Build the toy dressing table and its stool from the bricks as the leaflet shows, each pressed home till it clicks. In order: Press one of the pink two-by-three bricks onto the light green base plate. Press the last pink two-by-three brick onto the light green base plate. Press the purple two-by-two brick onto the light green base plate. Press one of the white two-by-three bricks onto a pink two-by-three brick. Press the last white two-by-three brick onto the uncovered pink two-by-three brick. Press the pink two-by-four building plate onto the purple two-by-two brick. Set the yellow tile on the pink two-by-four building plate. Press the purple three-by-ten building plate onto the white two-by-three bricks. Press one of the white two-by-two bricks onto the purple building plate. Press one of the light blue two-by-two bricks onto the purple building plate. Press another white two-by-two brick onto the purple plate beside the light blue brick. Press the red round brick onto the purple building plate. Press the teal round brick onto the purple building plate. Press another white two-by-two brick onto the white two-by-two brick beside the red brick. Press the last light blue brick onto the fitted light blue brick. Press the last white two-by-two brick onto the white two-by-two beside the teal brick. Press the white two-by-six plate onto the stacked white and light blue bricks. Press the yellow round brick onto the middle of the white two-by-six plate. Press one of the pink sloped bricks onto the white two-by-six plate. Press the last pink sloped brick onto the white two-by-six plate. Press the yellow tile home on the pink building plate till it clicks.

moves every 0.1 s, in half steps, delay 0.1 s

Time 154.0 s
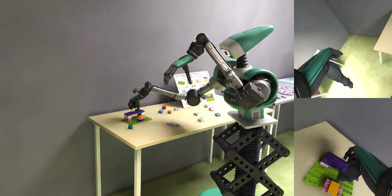C515 R477663751493600494430499571017t517524607i517569608m506543574r490540566l478539560e582633740 L539575586500600500600500509096t515512623i521394624m504394625r487393622l472396602e609583542

R456506459506502491500t500496500i501497499m500500499r500500499
R467504469505502492500t500496500i501498500m500501500r500501500
R481508481t500501500i500498500r500500501
R491512494502500499500m500500501r500500501
R498522501
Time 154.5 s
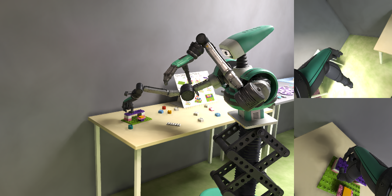C515 R468664742500600499431501572014t517525607i518565608m506544574r490540566l478539560e571622730 L539575586500600500600500509096t515512623i521394624m504394625r487393622l472396602e609583542

R500528500t501504498i501495498m500500499r500500498l501500499
R499532498t500501499i500499500m499500500r500500499l501500500
R502540499t500501500i500499500
R502542499t500502500i500498500m500500498r500500498l500500498
Rt501503500i500497500m501500497r500500497
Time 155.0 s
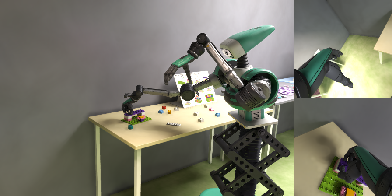C515 R467667742499600500431499572008t517530604i518562605m506543574r490540565l479539559e570622729 L540575586500600500600500509096t515512623i521394624m504394625r487393622l472396602e609583542

R503530501i500497501l501500497
R503512501t501500502i500499502m500500497r500500497l501501497
R503502501m500500497r500500497
Ri499502503m500500497l500500498
R502504499t500499501m500500498r500501499l500500499
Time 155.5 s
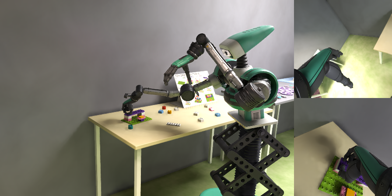C515 R467667742500600500431500572004t518533604i519560605m506544569r490540561l479540555e571622729 L539575586501600500600499509096t515512623i521394624m504394625r487393622l472396602e609583542

Rt500498501i499503502
Rm500500501r500501501l500500501
R501504502t499496501i499505502m500500506r500500504l500500504
R501494502i499507502
R502484503t500497501i499507502m500500502r500501503l500500503
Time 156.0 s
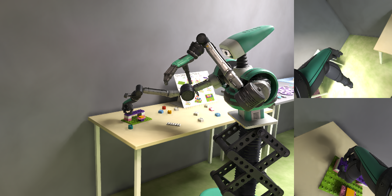C515 R468667742500600500430500572007t518531606i518562607m507543570r490541562l479540556e571622729 L539575586500600500600500509096t515512623i521394624m504394625r487393622l472396602e609583542

R513484513i499503500m500500502r500500502
R528492527i500499500
R553502552l500499501
R569502568i500498500r500499501e559548570
R580502578
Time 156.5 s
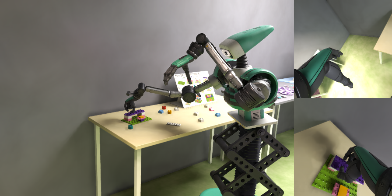C515 R471664745500600499431500572013t518528607i517567608m507543574r490541565l478540559e575627735 L539575586500600500600500509096t515512623i521394624m504394625r487393622l472396602e609583542

R578502574
R563502560
R544504541
R522510521
R507518507
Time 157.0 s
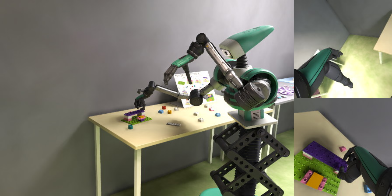C515 R490664763500600499430500572012t518528607i517566608m507543574r490540566l478539559e590636749 L539575586500600500600500509096t515512623i521394624m504394625r487393622l472396602e609583542

R498526501
R499530498
R502536499
R502544499i500501501
R502544499t500500501
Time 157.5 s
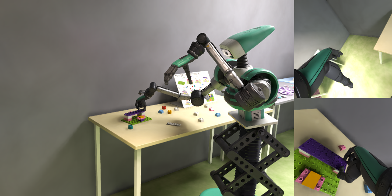C515 R491666764499600499431500572012t518528606i518565607m507543574r490540566l478539559e592637750 L540575586500600500600500509096t515512623i521394624m504394625r487393622l472396602e609583542

R501538497
R500522500t500500501i500500501
R500508500t500502501i500497501m500500497r500500498l501501498
R500504500t500504500i500496500r500500497
Rm500500497l501501497
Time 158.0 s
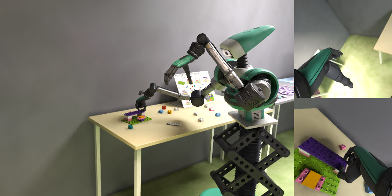C515 R491667764499600499431500572010t518529605i518565606m507543574r490540566l478539559e592637750 L539575586500600500600500509096t515512623i521394624m504394625r487393622l472396602e609583542

Rt500502500m500500497r500500497
Rt500499501i500500501m500500497r500500497l500500498
Rt500495501i499504502m500500502r500500502l500499503
R499500498t499491502i498509502m500500505r500500502l500499503
R500488500t499485501i498517502
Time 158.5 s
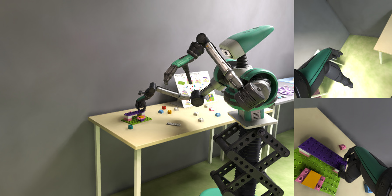C515 R491667764500600499431501572007t518531605i518563606m507543569r491540562l479540556e592637750 L539575586500600500600500509096t515512623i521394624m504394625r487393622l472396602e609583542

R508472505t498481504i497523505r500500502l500500501
R522456513t498484511i498521512l500500501
R547454523t498489513i499507511
R575462539501500502500t499495509
R586474546t498499504i500497503
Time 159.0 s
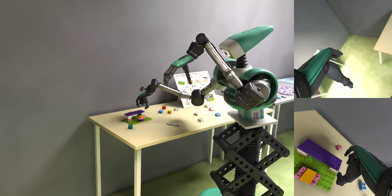C515 R495659766500600499431501572044t515508617i514591618m507543574r491540566l479539559e594637753 L539575586501600500600500509096t515512623i521394624m504394625r487393622l472396602e609583542

R579484541t499500501
R558492530t501500500
R538498519
R522500513
hold
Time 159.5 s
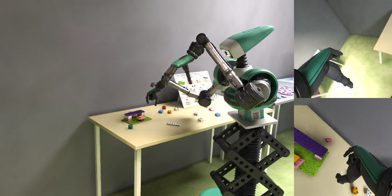C515 R512654775499600500430500572044t515506620i514588621m507543574r491540566l479539560e608640760 L539575586500600500600500509096t515512623i521394624m504394625r487393622l472396602e609583542

hold
R500502500502500499500
hold
hold
hold
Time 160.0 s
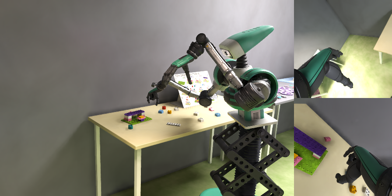C515 R513654776500600500430500572044t515506620i514588621m507543574r491540566l479539560e609640761 L539575586500600500600500509096t515512623i521394624m504394625r487393622l472396602e609583542

B502501495
B504504487
B508507476
B511510467
B515513457
B518516448
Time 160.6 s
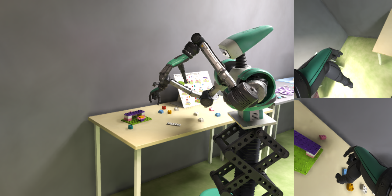C515 R517654781500600500435500576044t515506620i514588621m507543574r491540566l479539560e612640761 L533575590500600500600500504096t515512623i521394624m504394625r487393622l472396602e600583543

B521518440
B523519433
B525521427
B527522422
B529523418
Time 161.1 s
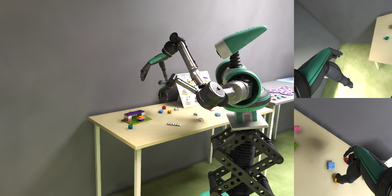C515 R535654798500600500452500588044t515506620i514588621m507543574r491540566l479539560e624640758 L509575608500600500598500482096t515512623i521394624m504394625r487393622l472396602e565583547

B530524415
B531525413
B531525412
B531524413
B530524415
